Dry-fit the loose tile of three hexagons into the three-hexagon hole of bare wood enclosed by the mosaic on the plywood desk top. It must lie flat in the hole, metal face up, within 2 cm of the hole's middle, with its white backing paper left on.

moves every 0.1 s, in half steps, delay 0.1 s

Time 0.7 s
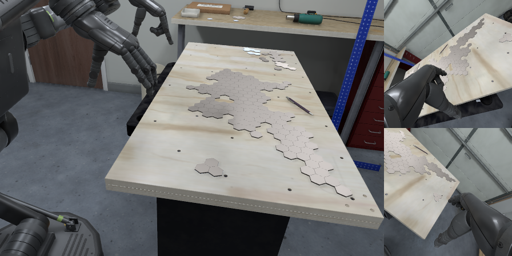C531 R467555384500600500600500500096t515488623i521606624m504606625r487607622l472604602e422530311 L472556474500600500400500500072t515512623i516396624m506455586r490460582l478458588e419540541

Lm500501493r500500492
Li500501500m500500496r500500497l501500494
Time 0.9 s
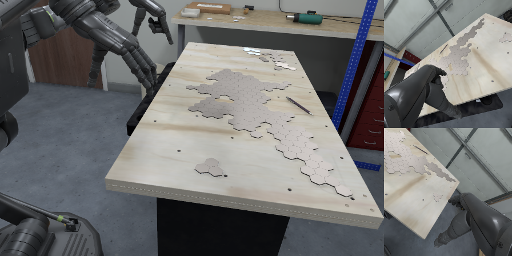C531 R467555384500600500600500500096t515488623i521606624m504606625r487607622l472604602e422530311 L472556474500600500400500500072t515512623i516395624m506456578r490460569l478461564e419540541

R496498498 L502502490t500494501i499506501
R496496494 L511508476500502500500t500489501i499511501
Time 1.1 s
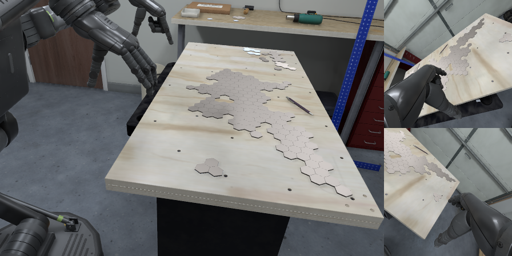C531 R467555384500600500600500500096t515488623i521606624m504606625r487607622l472604602e422530311 L472556474500600500400500500071t515512623i516396624m506456575r490460567l479461562e419540541

R495494487 L522518453500504500500t500488501i500514499
R497494479 L535526430500506500500t500489499i500514493l500500499
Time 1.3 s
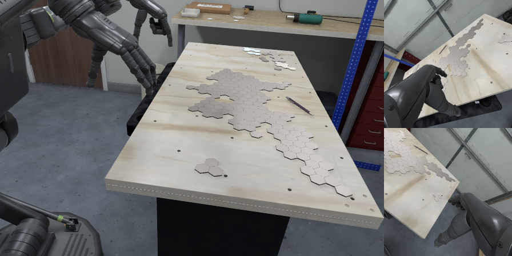C531 R467555384500600500600500500096t515488623i521606624m504606625r487607622l472604602e422530311 L474558472500600500400500501060t515504624i515404625m506456575r490460566l479461560e421540540

R496494471 L545532413500508500500t500490494i500513486
R494492466 L549536406501508498500t500488486i501512484
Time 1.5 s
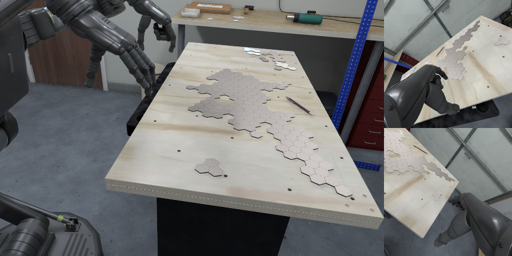C531 R467554382500600500600500500096t515488623i521606624m504606625r487607622l472604602e421530309 L478561464499600500400499503048t515498624i515414621m506456575r490460566l479461560e425540536

R491490463 L550538404501508498500t500489484i501509489e556508429
R490488460 L549540406499508497500t501490487i501503495e550508426
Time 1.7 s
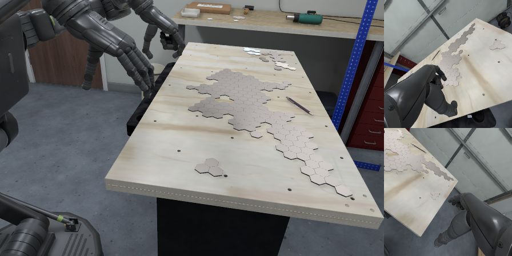C531 R466554378500600500600500500096t515488623i521606624m504606625r487607622l472604602e419531307 L483565454499600500400499506035t516489616i516422610m506456575r490460566l479461560e432541529

R491486458 L549540406498508499500i500501499e546512426
R491486458 L549542406498508499500t499499501i500502500m500500499e543514418
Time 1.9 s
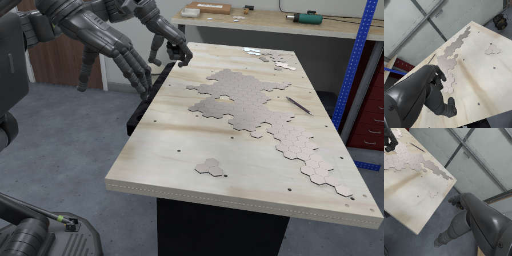C531 R466553374500600500600500500096t515488623i521606624m504606625r487607622l472604602e416532305 L489569445500600500400500509029t516484607i516424607m506456575r490460566l478461560e437541521

R491488458 L551542407501508498500t500499500i500501500
R491488458 L550542408499508497500
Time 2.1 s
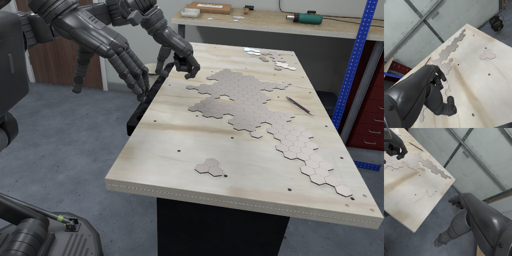C531 R465552369500600500600500500096t515488623i521606624m504606625r487607622l472604602e413533302 L494574435499600500401499511027t516483608i516425607m506456574r490460566l478461560e442543513

R492490461 L547546409498508499500
R493488463 L548546412498508499500
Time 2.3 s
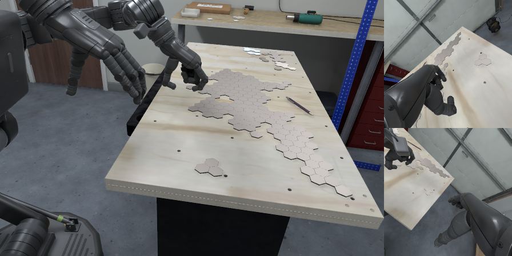C531 R464551365500600500600500500096t515488623i521606624m504606625r487607622l472604602e410534300 L499579425499600500401499514026t516482607i516425607m506456574r490460566l478461560e446545504

R495490469 L548546412499508497500
R494492475 L547550414499508497500
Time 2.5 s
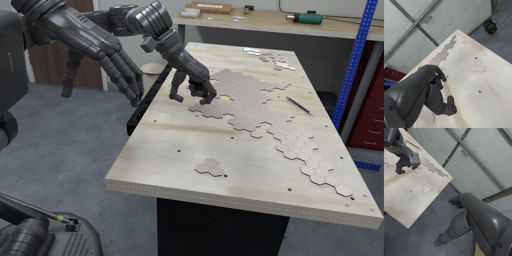C531 R464550361500600500600500500096t515488623i521606624m504606625r487607622l472604602e407535298 L505583416499600500402499517026t516482607i516425607m506456574r490460566l478461560e448547495

R493494481 L546554416499508497500e507522406
R494494489 L545558419499508497500
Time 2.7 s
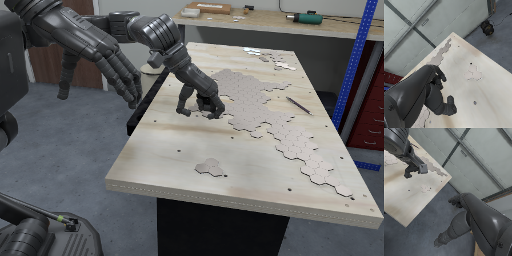C531 R464549358500600500600500500096t515488623i521606624m504606625r487607622l472604602e405536297 L510589407499600500402499520026t516482607i516425607m506456574r490460566l478461560e450550485

R498494495 L539558432499508497500
L529556447498508499500
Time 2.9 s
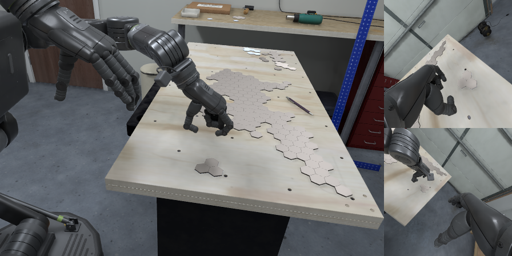C531 R463549357500600500600500500096t515488623i521606624m504606625r487607622l472604602e404537296 L514595398500600501403499523026t516482607i516425607m506456574r490460566l478461560e450552475

L519546469498506499500
L509530486499506497500
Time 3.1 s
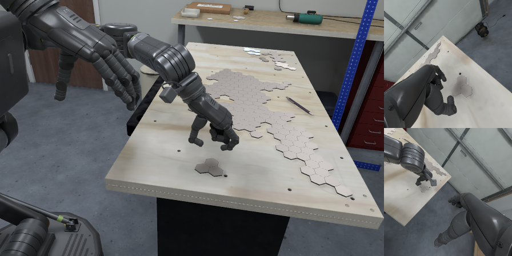C531 R464549356500600500600500500096t515488623i521606624m504606625r487607622l472604602e404537296 L517601393499600501403499526026t516482607i516425607m506456574r490460566l478461560e449556467

L503514499
R496498503
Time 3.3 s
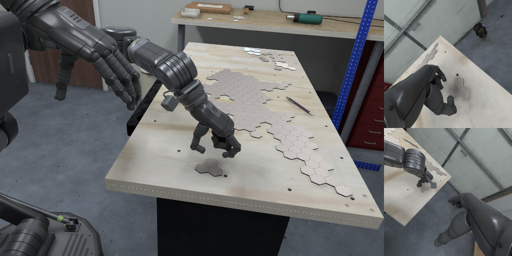C531 R464549357500600500600500500096t515488623i521606624m504606625r487607622l472604602e404537296 L518604392500600500404500528026t516482607i516425607m506456574r490460566l478461560e449558465

hold
hold
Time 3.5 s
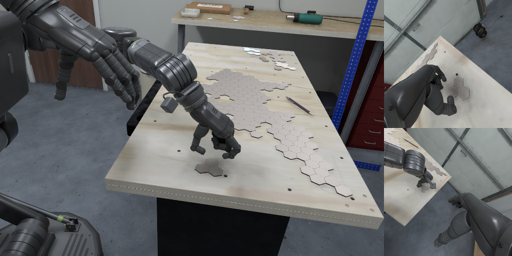C531 R463549357500600500600500500096t515488623i521606624m504606625r487607622l472604602e404537296 L518604392500600500404500528026t516482607i516425607m506456574r490460566l478461560e449558465

hold
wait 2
R496494505 L496494505
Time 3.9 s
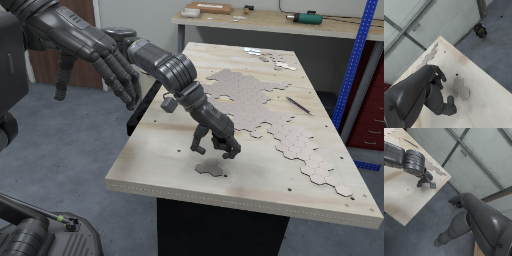C531 R463549357500600500600500500096t515488623i521606624m504606625r487607622l472604602e404537296 L518604392500600500404500528026t516482607i516425607m506456574r490460566l478461560e449558465

hold
hold
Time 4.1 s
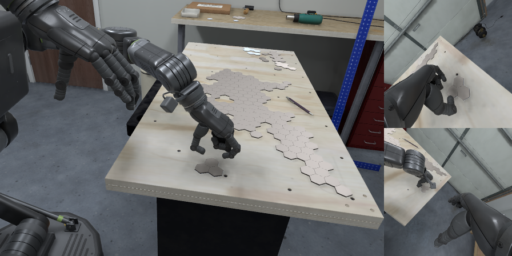C531 R463549357500600500600500500096t515488623i521606624m504606625r487607622l472604602e404537296 L518604392501600500404500528026t516482607i516425607m506456574r490460566l478461560e449558465

hold
L496508503
L495518502
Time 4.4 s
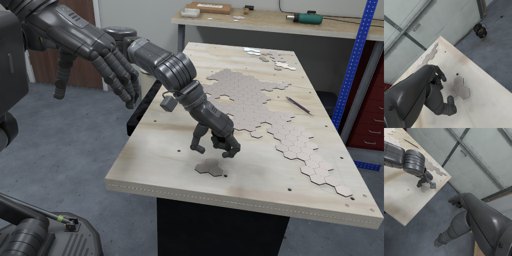C531 R463549357500600500600500500096t515488623i521606624m504606625r487607622l472604602e404537296 L518604392501600500404500528026t516482607i516425607m506456574r490460566l478461560e449558465

L494526504
L496524503
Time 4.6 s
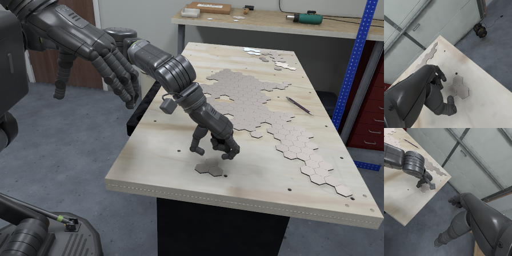C531 R463549357500600500600500500096t515488623i521606624m504606625r487607622l472604602e404537296 L518606392500600500404500528026t516482607i516425607m506456574r490460566l478461560e449559466

L498520504
L499512502
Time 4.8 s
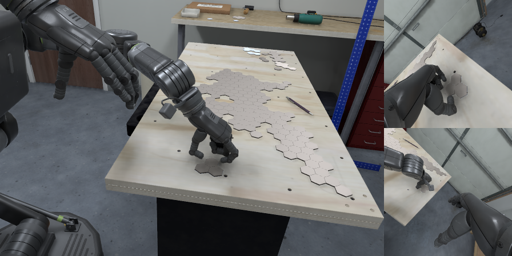C531 R463549357500600500600500500096t515488623i521606624m504606625r487607622l472604602e404537296 L517609393500600500404500528026t516482607i516425607m506456574r490460566l478461560e449561466

hold
hold
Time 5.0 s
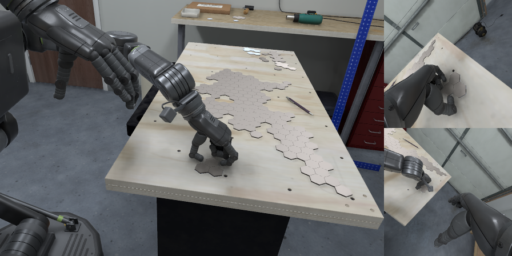C531 R463549357500600500600500500096t515488623i521606624m504606625r487607622l472604602e404537296 L517611393500600500404500528026t516482607i516425607m506456574r490460566l478461560e449562466

hold
Lt500495499i500505500
hold
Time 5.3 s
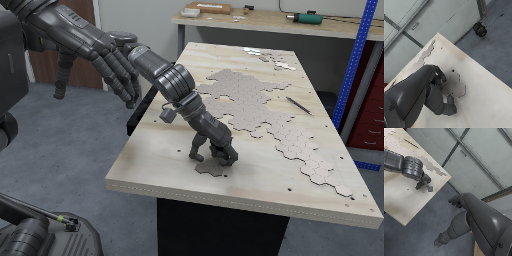C531 R463549357500600500600500500096t515488623i521606624m504606625r487607622l472604602e404537296 L517611393501600500404500528026t516482607i516425607m506456574r490460566l478461560e449562466

Li501505500
Li501505500
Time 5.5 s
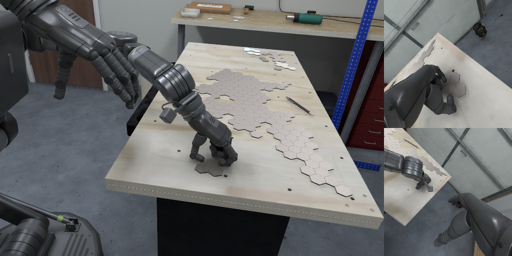C531 R463549357500600500600500500096t515488623i521606624m504606625r487607622l472604602e404537296 L517611393500600500404500528021t516478606i517428607m506456574r490460566l478461560e449562466

Li501505500
Lt501498500i501505500
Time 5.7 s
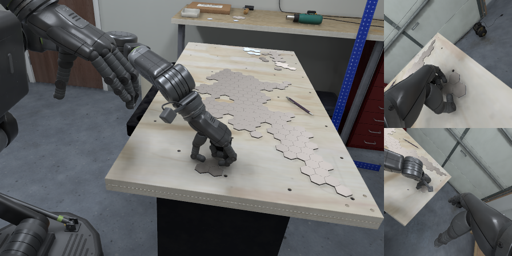C531 R463549357500600500600500500096t515488623i521606624m504606625r487607622l472604602e404537296 L517611393500600500404500528018t516477606i517431607m506456574r490460566l478461560e449562466

Lt500501500i499500500
Lt500497499i500503498m500500499r500500498l500500499
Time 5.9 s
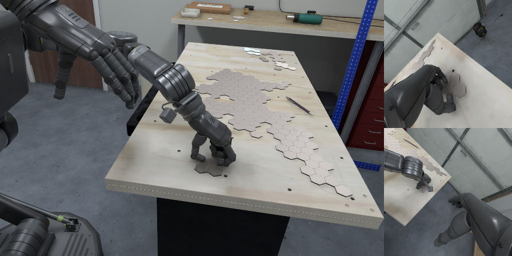C531 R463549357500600500600500500096t515488623i521606624m504606625r487607622l472604602e404537296 L517611393501600500404500528018t516477606i518433608m506456574r490460566l478461560e449562466

Lt501493498i501506497m500500497r500500497l501500497
Lt501491497i502509496
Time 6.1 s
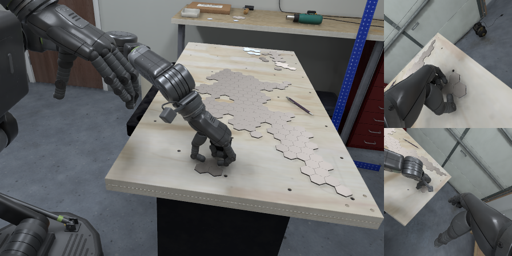C531 R463549357500600500600500500096t515488623i521606624m504606625r487607622l472604602e404537296 L517611393501600500404500528018t517477606i517433608m506456574r490460566l478461559e449562466

L497494501m500500497r500500497l501499497
L497488501t500491497i501511496m500500497r500500497l501499497
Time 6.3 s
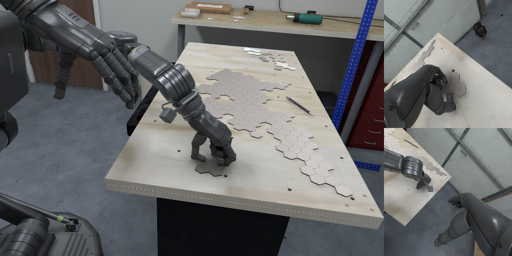C531 R463549357500600500600500500096t515488623i521606624m504606625r487607622l472604602e404537296 L517611393500600500404500528017t517476606i518432608m506456571r490460564l479461557e449562466

L497480501m500500497
L498474504m500500497r500500497l500500498
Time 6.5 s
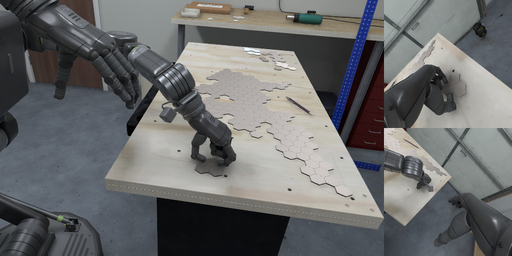C531 R463549357500600500600500500096t515488623i521606624m504606625r487607622l472604602e404537296 L517610392500600500404500528017t517476606i518432608m506456570r490460562l479460556e449562466

L499472506
L499472511i502511495m500500497r500499497l500500498e503480504
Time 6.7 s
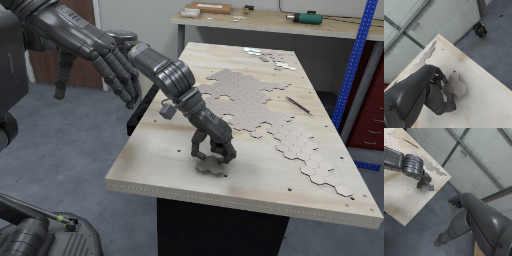C531 R463549357500600500600500500096t515488623i521606624m504606625r487607622l472604602e404537296 L517608392500600500404500528017t517476607i517432608m506456568r490460561l479460554e449561466

L499478511
L499486506m500500497r500499498l500499498
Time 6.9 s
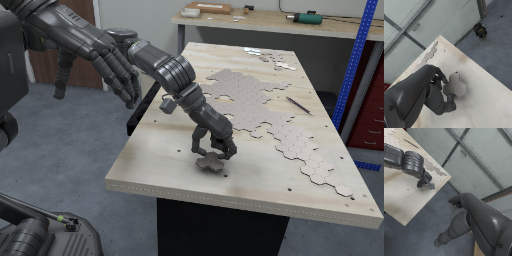C531 R463549357500600500600500500096t515488623i521606624m504606625r487607622l472604602e404537296 L518605393501600500404500528017t517476607i517432608m506456567r490460559l479460554e449559467

hold
Lm500499498r500499498
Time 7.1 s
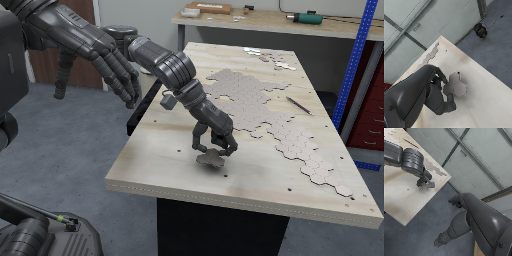C531 R463549357500600500600500500096t515488623i521606624m504606625r487607622l472604602e404537296 L518604394501600500404500528017t517476607i517432608m506456565r490459558l479460552e449558467

hold
L497498505
L500494520r500498499l500499499
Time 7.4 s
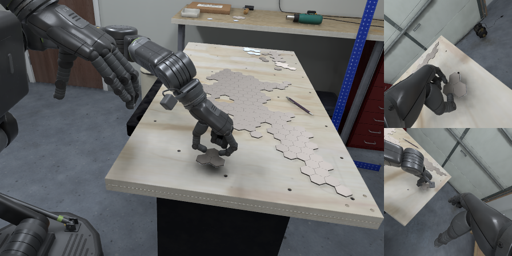C531 R463549357500600500600500500096t515488623i521606624m504606625r487607622l472604602e404537296 L518604394501600500404500528017t517476607i517432608m506455563r490459557l478459552e449558467

L505492540502498501500
L513490570
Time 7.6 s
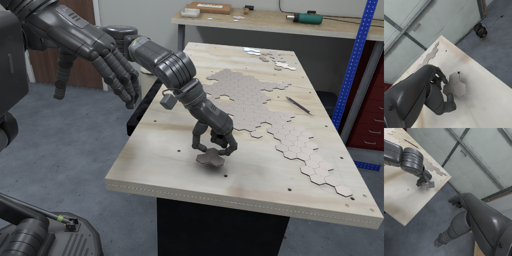C531 R463549357500600500600500500096t515488623i521606624m504606625r487607622l472604602e404537296 L518604395501600500404500528017t517476607i517432608m506455563r490458556l478459551e450558468

L516488594504498502500
L518490608504496502500
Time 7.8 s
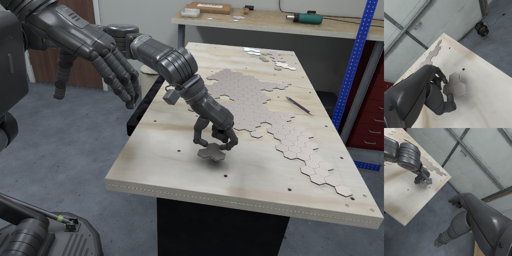C531 R463549357500600500600500500096t515488623i521606624m504606625r487607622l472604602e404537296 L519603401500600501404500527017t517476607i517432608m506455563r490457556l478458551e450557473

L517490610504496502500e498492574
L518492608504496502500e495492573
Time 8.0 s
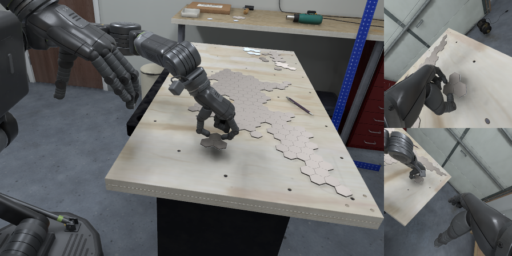C531 R463549357500600500600500500096t515488623i521606624m504606625r487607622l472604602e404537296 L521602412500600503403499526017t517476607i517432608m506455563r490457556l478458551e450558482

L520492609504498502500e492494569
L520496609505498503500
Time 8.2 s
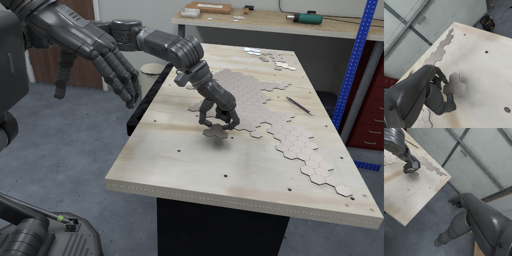C531 R463548357500600500600500500096t515488623i521606624m504606625r487607622l472604602e404537296 L523601423499600504403498524017t517476607i517432608m506455563r490457556l478458551e450556490

L520494609504496500500
L518496608504496500500
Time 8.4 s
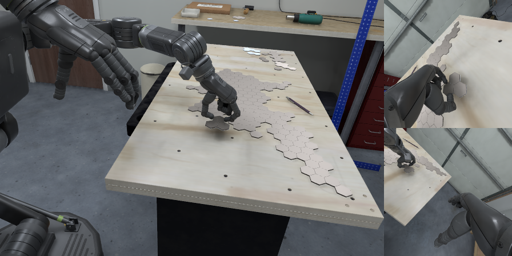C531 R463549357500600500600500500096t515488623i521606624m504606625r487607622l472604602e404537296 L525601434498600505403497524017t517476607i517432608m506455563r490457556l478458551e448556497

L519498610504496502500
L519500610504498502500e483498550
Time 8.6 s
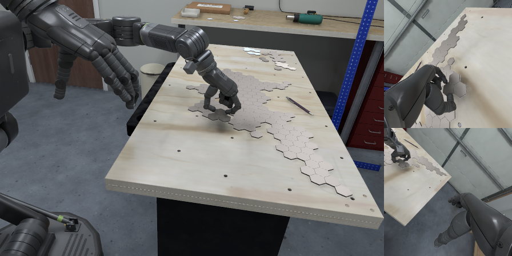C531 R463549357500600500600500500096t515488623i521606624m504606625r487607622l472604602e404537296 L527601445498600507403497522017t517476607i517432608m506455563r490457556l478458551e447557503

L519502610504498500500e483498545
L520502609504496500500e483500541
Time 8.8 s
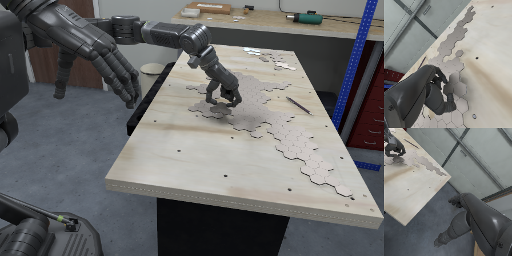C531 R463549357500600500600500500096t515488623i521606624m504606625r487607622l472604602e404537296 L529601457497600508402496521017t517476607i517432608m506455563r490457556l478458551e445557508

L519504606504496502500t498491496r499500500e487502532
L517508601504496502500
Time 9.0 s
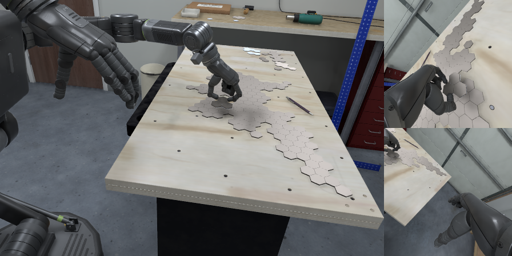C531 R463548357500600500600500500096t515488623i521606624m504606625r487607622l472604602e404537296 L531601468498599510402496520017t517476607i517432608m506455563r490457556l478458551e443557513

L515506591504498500500
L511510571504498500500
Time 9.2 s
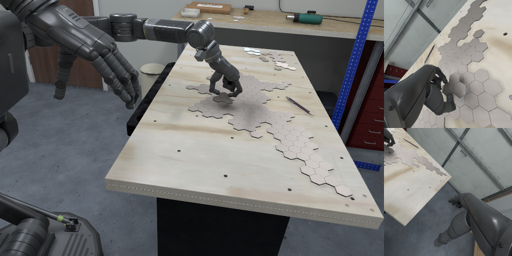C531 R463549357500600500600500500096t515488623i521606624m504606625r487607622l472604602e404537296 L533602478496599511402494519017t516476607i517432608m506455563r490457556l478458551e442557516

L509512555504496500500
L504510533504496500500
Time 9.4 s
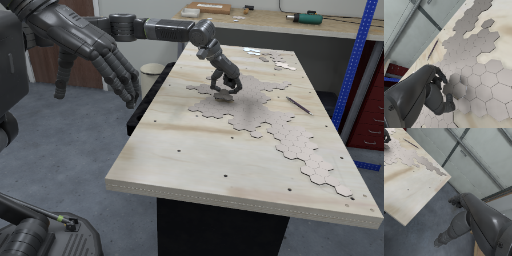C531 R463549357500600500600500500096t515488623i521606624m504606625r487607622l472604602e404537296 L534603486496599512402494518017t515476607i517432608m506455563r490457556l478458551e441558518

L502506519
L499504506
